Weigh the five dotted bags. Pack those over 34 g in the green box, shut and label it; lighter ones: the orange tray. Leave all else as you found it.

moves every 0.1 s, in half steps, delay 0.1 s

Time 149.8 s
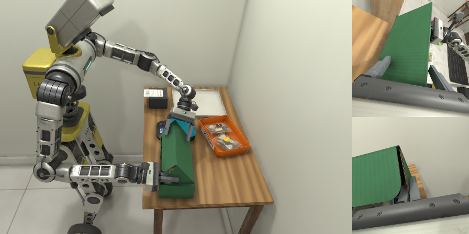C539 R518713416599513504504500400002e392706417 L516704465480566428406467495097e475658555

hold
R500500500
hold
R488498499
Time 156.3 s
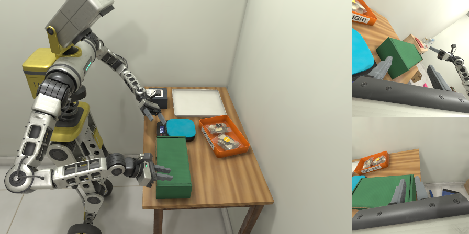C539 R510698409585548522524500403023e392677382 L494710500551513415437438453089e427690604

R514500515497494510500 L484504555484466508500
R513498517497494510500 L482502554486466509495
R511498518496494512500 L484502555488464509500
R511500518496494512500 L484502555488464509495
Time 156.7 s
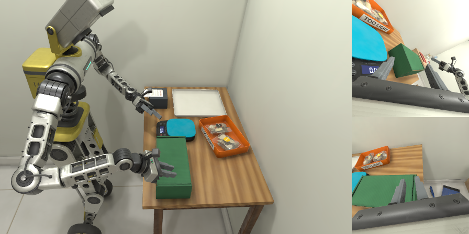C539 R513698413580555524529500404023e399675380 L491711512571508430455429446079e405696603

R510500520497494510500 L481500556488464509500
R505500524497494510500 L481500556489464512495
R503500527496494512500 L482500554487466510500
R502500531494494511500 L481500556487466508495
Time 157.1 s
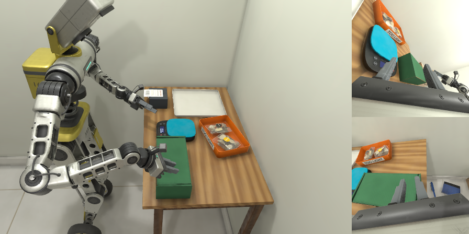C539 R514698418574562526533501406023e406673379 L487711525586510451476422443069e386696599

R498502536494494511500 L478500556487466508500
R497502538496496512500 L477500558485466506495
R499502539496496512500 L477502558482466504500e412492410
R500502537496494512500 L474506558482466504495e426484418
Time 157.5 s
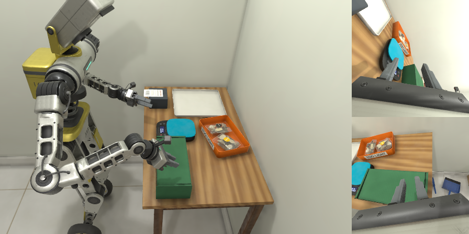C539 R514698425567570526536500407023e413675381 L482711537596510473494415448059e368695587

R501504538496494512500 L472506561482466504500e449478458
R503504537496496509500 L472506561479468502495e466476492
R503504532496496509500 L469506562478468499500e477474511
R503502530496496509500 L468508561477470498495e481472519
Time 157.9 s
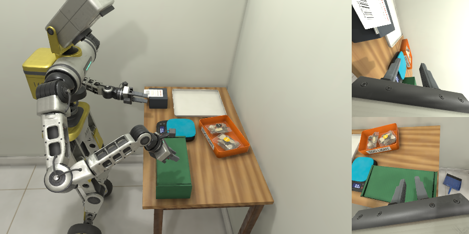C539 R515699434560576526540500408023e421678384 L476712551599510496508408462049e356691577

R504502525497496508500 L465512561475472494500
R505502521498496506500 L462514561473472493495
R503502517498498503500 L461518563474474491500
R503502512498498503500 L462520561474474491495
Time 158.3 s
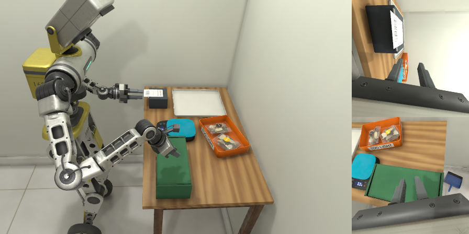C539 R516700439555579526543500409023e427679388 L467715564599507516510402482039e352685582

R503502512498498503500 L467526558476476489500
R504502511499498504500 L475532551480480490496
R504502511499498504500 L487532535488488493500
R503502512 L497530520492492497500
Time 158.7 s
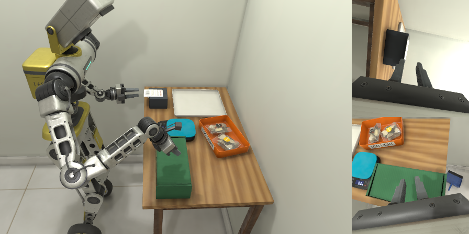C539 R516700441552581526544500410023e430680390 L461721576595504530504400499030e351682585

R501500506499500502500 L501520508
R500500500
hold
hold
L492500494500492500500
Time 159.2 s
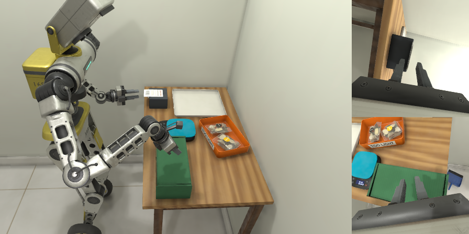C539 R517700442551582525544500410023e432680391 L461724578595503532503400501030e353684585

L484500488500486500500
L484498485500484500500
L487500488500484500500
L510500497500488500500
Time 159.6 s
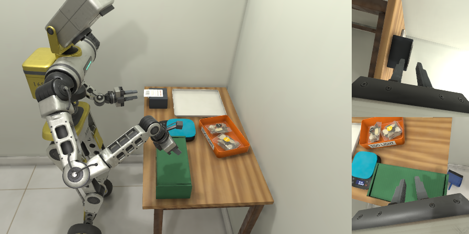C539 R517700442551582525544500410023e432680391 L458724576592504540503400501030e351685578

L533502509
L539502514
L533502512
L524502508
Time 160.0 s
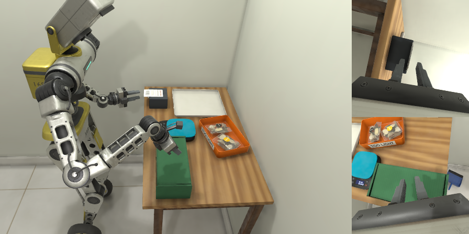C539 R517700443551582525544500410023e432680391 L463724577589503545503400502030e354690574

L518500506
L516500505
L514500505
L508500503
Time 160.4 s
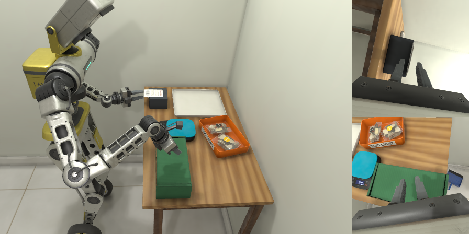C539 R517700442551582525544500410023e432680391 L468724578589503545503400502030e356692574

hold
hold
L500500500500500500470
hold
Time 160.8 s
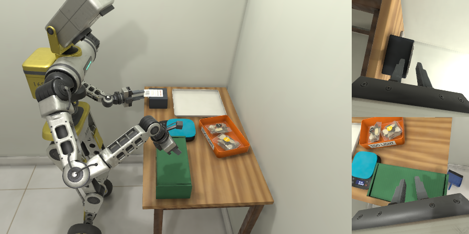C539 R517700442551582525544500410023e432680391 L469724579589503545503400502030e357693574

hold
hold
hold
hold
L500502500500500500520
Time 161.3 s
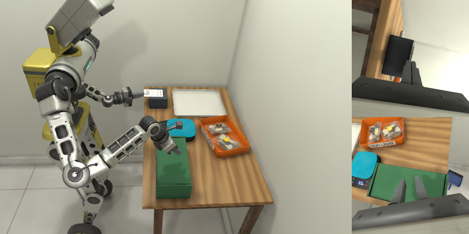C539 R517700442551582525544500410023e432680391 L469724579589503545503400501000e357693574

hold
hold
hold
L502498501
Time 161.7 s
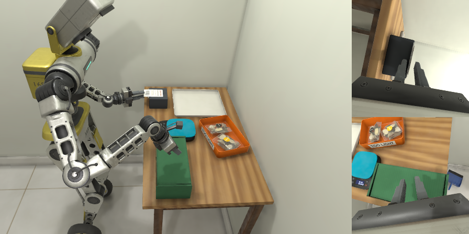C539 R517700443551582525544500410023e432680391 L469725579589503545503400501020e357693574

L505498504
L508500509
L510500513
L510500513
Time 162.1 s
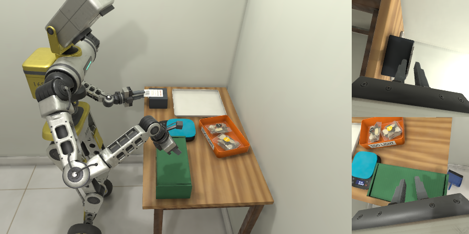C539 R517700442551582525544500410023e432680391 L470724580589503545503400501020e358693574

L508500509
L505500506
hold
hold
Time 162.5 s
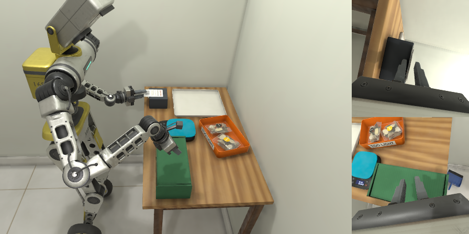C539 R517700442551582525544500410023e432680391 L472724582589503545503400501020e359694575

L498500499500500500480
hold
hold
hold
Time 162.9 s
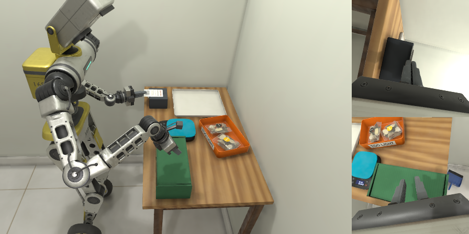C539 R517700442551582525544500410023e432680391 L472724582589503545503400501000e359694575

hold
hold
L497472498
L493442492499502502500
L495424479499508502500e468478486
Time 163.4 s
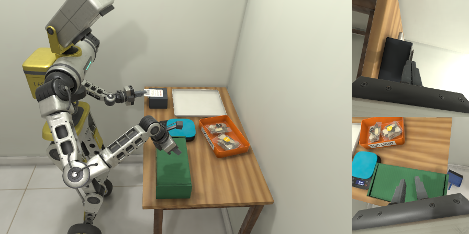C539 R517700443551582525544500410023e432680391 L472722582589503545503400501000e358693575

L503422465499514502500e476482489
L519446444500524503500
L531474428502532504500
L538490421502536504500
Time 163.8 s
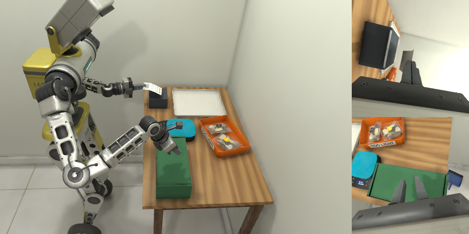C539 R516700442551582525544500410023e432680391 L473707574594505535505400501000e353690573

L538498421502538504500
L538500419502538504500
L536500417502536504500
L539498414502536504500
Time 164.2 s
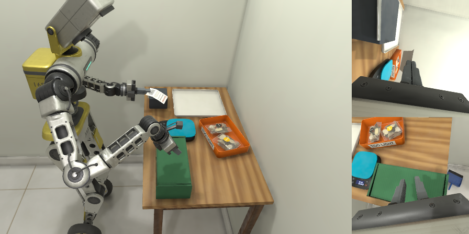C539 R517700443551582525544500410023e432680391 L481706556599508508508400498000e359694578

L538496411503538502500
L536492407502538501500
L535490402502538501500
L536488397502538501500
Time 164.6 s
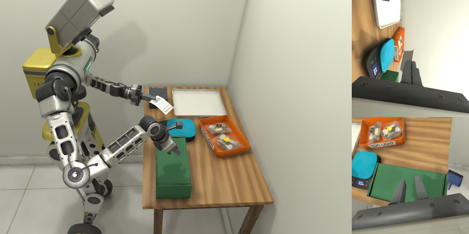C539 R517700443551582525544500410023e432680391 L489705537598510481509401494000e375699588

L536484397502536501500
L533484402502536504500
L529484407502538504500
L527486413505538504500
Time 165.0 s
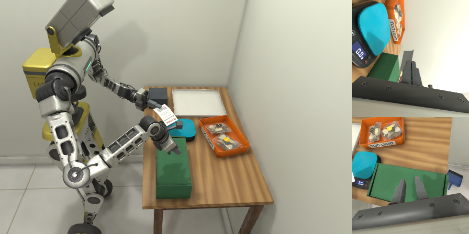C539 R517700442551582525544500410023e432680391 L497702514589511455507401490000e401702594

L526486417505538504500
L524488421504538505500
L522488424505536506500
L519490427506536505500
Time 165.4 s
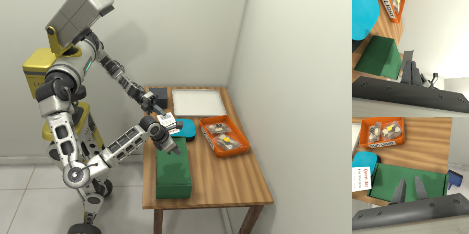C539 R517700442551582525544500410023e432680391 L502699496572515432506401485000e427696596

L520494430508536503500
L518500439508532503500
L515508449505528504500
L509516464503520502500
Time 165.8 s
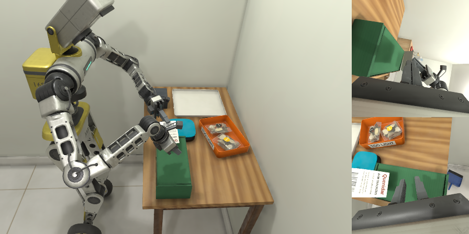C539 R517700442551582525544500410023e432680391 L507698481552521417504402478000e450683593

L505522479502510501500
L502516491502504501500
L500506497
hold
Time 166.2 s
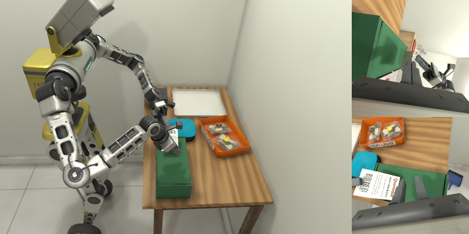C539 R517700443551582525544500410023e432680391 L508702476544523413503403476000e456678589

hold
L498518499
R499502504 L498538499
R499514522 L499544502500502500500
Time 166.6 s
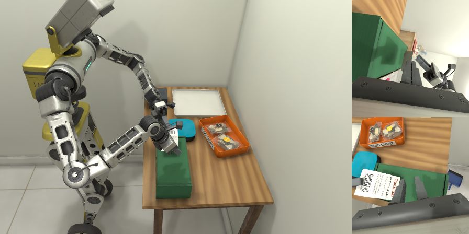C539 R517700442551582525544500410023e432680391 L508703476544523413503403476000e456679589

R497528540 L499540502
R495536551 L500534500
R494538552 L500524500
R495538544 L500518500
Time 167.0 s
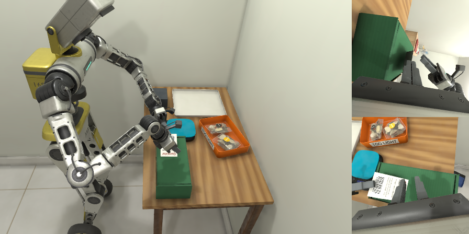C539 R516706450551582525544500410023e433684395 L508712476543523413503403476000e453684587

R498536533 L500516500
R499534519 L498510499
R500534507
R499530502
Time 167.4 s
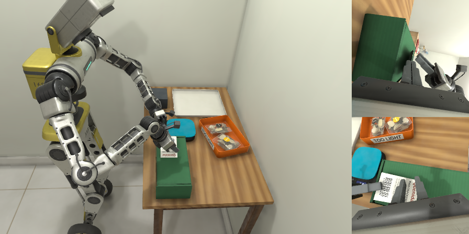C539 R515714457551582525544500410023e433688399 L508715476543523413503403476000e452685586

R500526500
R500524500
R500520500
hold
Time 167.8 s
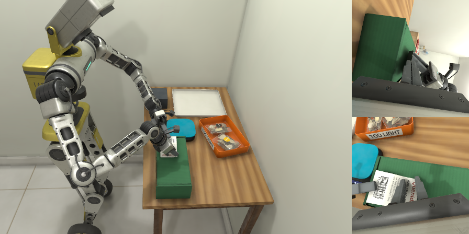C539 R515719458552582525544500410023e432690400 L508715476543523413503403476000e452686586

R498514499 L500502500500500500510
hold
hold
hold
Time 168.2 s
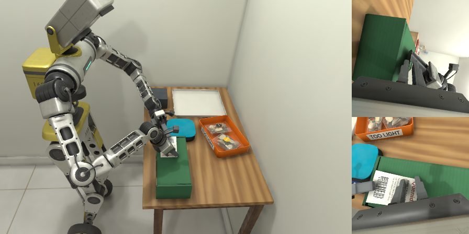C539 R515719458553581525544500410023e431690400 L508715476543523413503403476010e452686586

hold
hold
hold
hold
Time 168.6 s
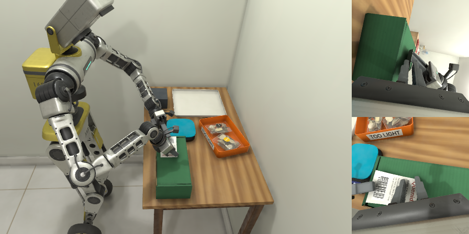C539 R515720458553581525544499410023e431690400 L507715476543523413503403476010e452686586

L504500501
hold
L503502500
hold
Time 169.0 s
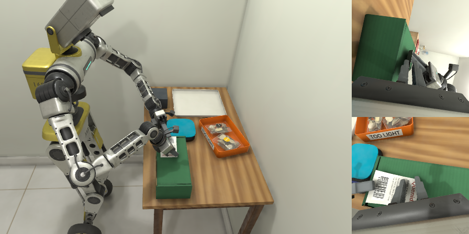C539 R515720458553581525544499410023e431690400 L508715476543523413503403476010e452685586

hold
L496498509
L490494520
L485492534
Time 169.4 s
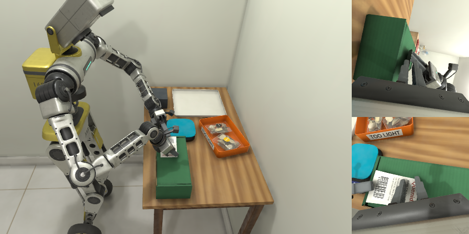C539 R515720458553581525544499410023e431690400 L507715477543523413503403476010e452685587

R498510499 L481490543
R496494499 L474482555
R486478499 L470474565498500499515
R457474498 L468468563
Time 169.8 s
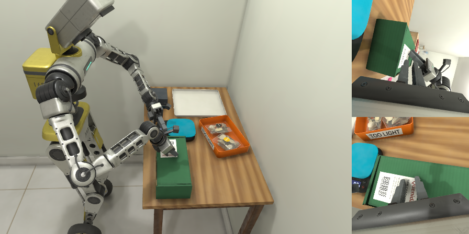C539 R515719458552582525544500410023e431690400 L502711488543523413503403476010e447683596

R434490496 L470464557500502500532
R451518496 L479470542
R484536498 L489480524
R500528500 L496492509
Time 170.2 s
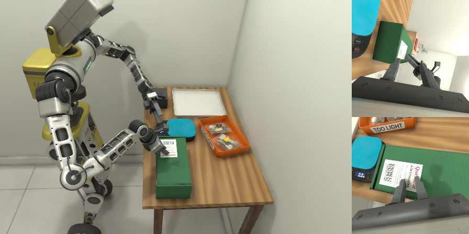C539 R504719457552582525544500410023e425689395 L496705499543523412502403476050e441675608

R499506502
R498490506
R499476519
R500474557
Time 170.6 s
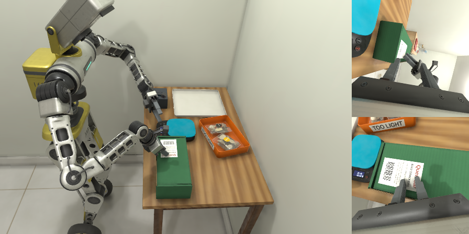C539 R504718458552582525544500410023e424689395 L496704499543523412503403476050e440674610

R497490588
R496516569
R499534532
R500528507 L500500500
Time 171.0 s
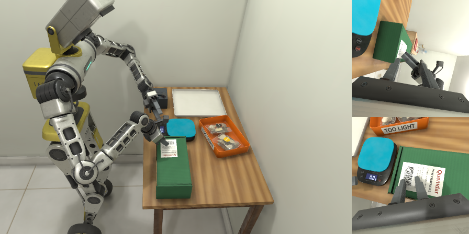C539 R504719472551582525544500410023e431694405 L496704500543523412503403476050e440674610

R499506502
R502492501
R512476501 L500500500
R543474502
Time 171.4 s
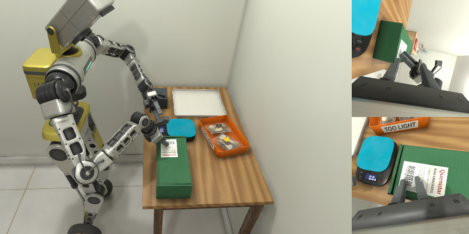C539 R505719473551582525544500410023e431695406 L496704500543523412503403476050e440674610

R566490502
R549516501
R517534500
R500526500
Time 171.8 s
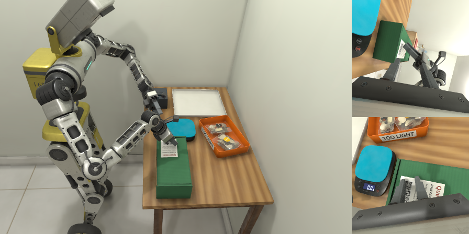C539 R515719473551582525544500410023e438693410 L496704500543523412503403476050e440674610

R497510500
R496494499
R496472499
R492444497
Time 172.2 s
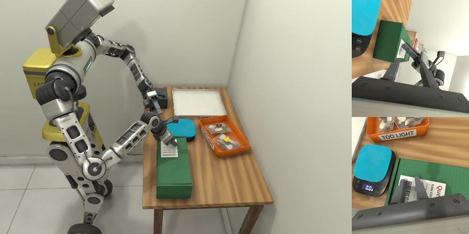C539 R514718473551582525544500410023e437694410 L496704500543523412503403476050e440674610

R486428492500500500540
R474422485500500500540
R461424481500500500526
R455436479
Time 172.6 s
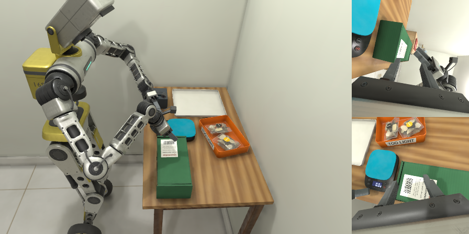C539 R510703471552582525544500410070e440690407 L496704500542523412503403476050e440674610

R460452480
R477474488
hold
R500500500
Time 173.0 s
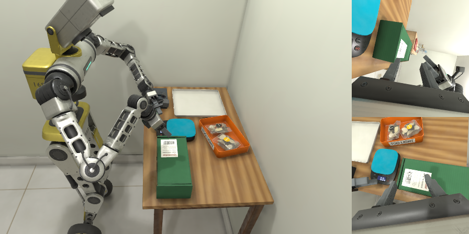C539 R503694467552582525544500410070e440687403 L496704500542523412502403476050e440674610

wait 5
L497500500
hold
L500500500
hold
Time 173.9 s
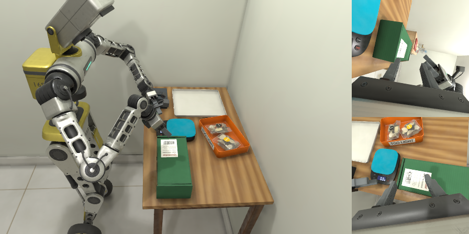C539 R503694467552582525544500410070e440687403 L496704500542523412502403476050e440674610

hold
hold
hold
hold
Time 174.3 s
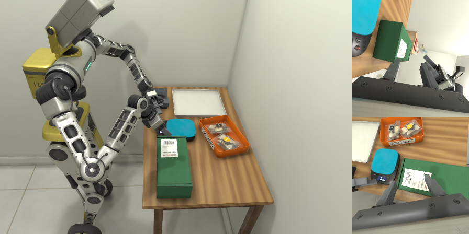C539 R503694467552582525544500410070e440687403 L496704500543523412503403476050e440674610

hold
hold
hold
hold
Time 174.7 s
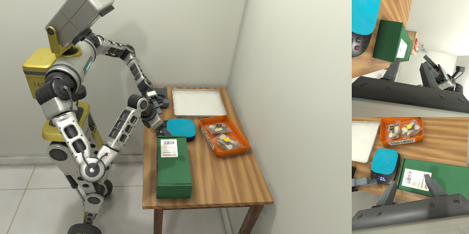C539 R503694467552582525544500410070e440687403 L496704500543523412503403476050e440674610

done
